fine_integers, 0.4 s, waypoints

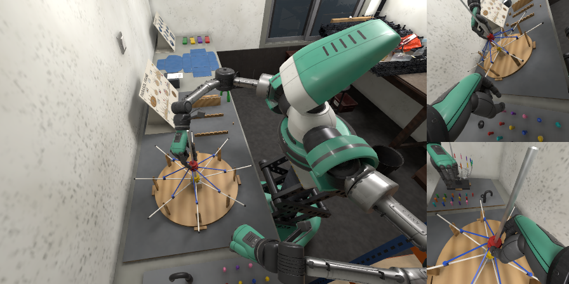R 522 16 187, -35 24 -91, 60 80 -2, 12, tips 15 29 124, 15 68 125, 7 44 66, -9 41 58, -21 40 53. L 384 345 173, 0 0 -100, -56 83 0, 4, tips 15 -33 125, 15 -61 126, 7 -44 74, -10 -40 66, -21 -39 60. Base. Camera 494 516 826, -8 -68 -73, -99 14 -2
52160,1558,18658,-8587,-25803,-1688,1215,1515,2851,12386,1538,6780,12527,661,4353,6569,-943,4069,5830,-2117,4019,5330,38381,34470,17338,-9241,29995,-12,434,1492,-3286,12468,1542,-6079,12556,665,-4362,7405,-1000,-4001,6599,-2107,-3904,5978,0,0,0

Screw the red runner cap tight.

51887,1503,18523,-17019,-21879,-3568,0,1639,4145,12058,1685,5470,12206,661,4351,6331,-997,4129,5707,-2105,4083,5171,38402,34492,17324,-9240,29990,4,421,1483,-3297,12467,1520,-6069,12553,661,-4359,7344,-1007,-3994,6602,-2113,-3914,5943,-4,6,0
